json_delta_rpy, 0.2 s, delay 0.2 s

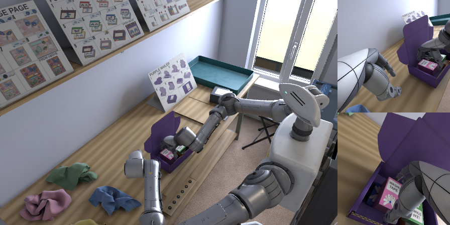R 639 28 58, 1 0 -100, 99 -17 2, 63, tips 10 -3 134, 16 105 136, 7 47 79, -11 44 71. L 631 237 174, -3 -37 -93, -85 50 -18, 17, tips 15 -28 134, 17 -74 135, 7 -47 80, -11 -43 71. Base. Camera 36 859 1172, 46 -64 -62, -82 -58 -1

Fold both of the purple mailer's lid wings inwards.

{"right": {"position": {"x": -5.1, "y": -35.1, "z": 24.6}}}
